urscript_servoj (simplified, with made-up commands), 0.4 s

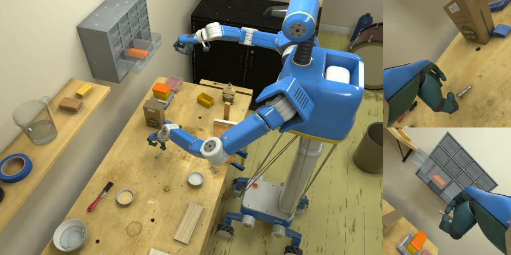R joints 57 44 -33 113 28 -83 51, 653 -99 466, 41 5 -91, 91 10 41, 0, tips 18 35 106, 19 52 108, 7 44 65. L joints 44 46 -60 72 40 -41 38, 672 253 76, 1 7 -100, -99 15 0, 23, tips 16 -21 107, 16 -73 108, 6 -44 74. Torso joints 816. Base. Camera 101 1183 1436, 24 -62 -75, -94 -34 -2
right: servoj([0.9919, 0.7603, -0.5822, 1.9699, 0.4944, -1.4520, 0.8847])
right: rq_move(255)
right: set_thumb([0.018, 0.035, 0.106])
right: set_index([0.019, 0.052, 0.108])
right: set_middle([0.007, 0.044, 0.065])
left: servoj([0.7661, 0.7958, -1.0530, 1.2527, 0.6928, -0.7140, 0.6600])
left: rq_move(195)
left: set_thumb([0.016, -0.021, 0.107])
left: set_index([0.016, -0.073, 0.108])
left: set_middle([0.006, -0.044, 0.074])
set_torso([0.816])
set_base([0.000, 0.000, 0.0000])

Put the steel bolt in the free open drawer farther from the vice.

right: servoj([0.9926, 0.7598, -0.5826, 1.9706, 0.4940, -1.4532, 0.8852])
right: set_thumb([0.018, 0.038, 0.105])
right: set_index([0.020, 0.047, 0.105])
right: set_middle([0.007, 0.045, 0.065])
left: servoj([0.7367, 0.7226, -1.0579, 1.1194, 0.6672, -0.6230, 0.6452])
left: set_thumb([0.016, -0.021, 0.106])
